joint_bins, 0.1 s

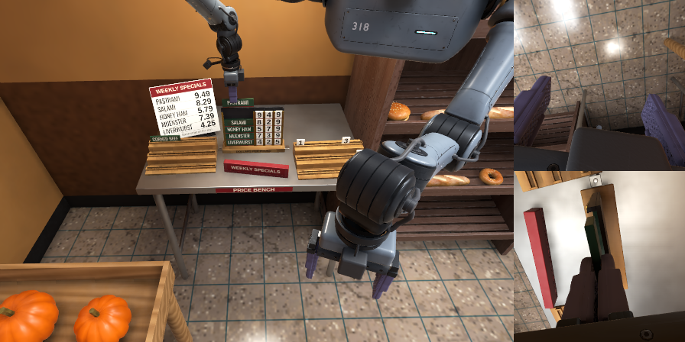R joints -46 100 -89 120 47 -14 -34, -131 -500 250, 0 0 -100, -94 -34 0, 7. L joints 38 -16 -19 75 -1 -115 26, 568 -3 392, 0 0 -100, 0 -100 0, 94. Torso joints 669. Base. Camera 851 -40 857, -69 -26 -68, -34 94 -2

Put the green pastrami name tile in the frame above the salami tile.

129 127 129 127 127 128 128 0 128 128 128 128 128 128 128 255 128 128 128 128
